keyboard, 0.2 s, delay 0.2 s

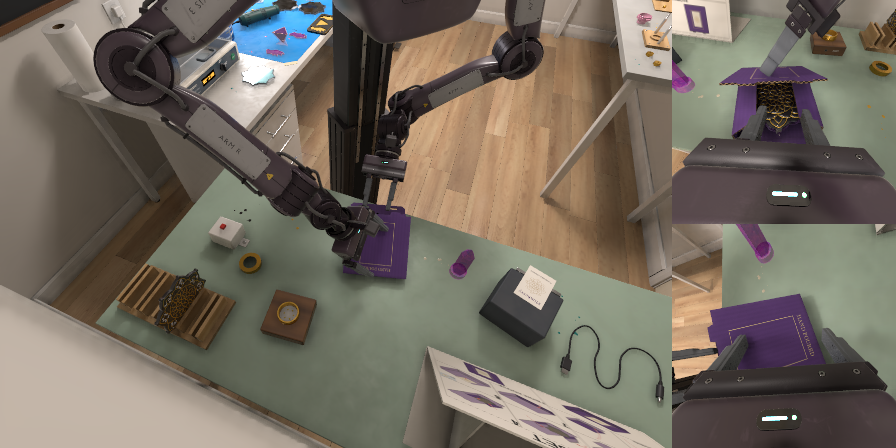R 89 684 399, 59 81 2, -34 26 -90, 108. L 102 685 539, -22 52 -83, -96 3 27, 50. Base. Camera 757, -1 82 57, 100 1 0

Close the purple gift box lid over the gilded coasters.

R> a1 w1 L> a1 w1 x50
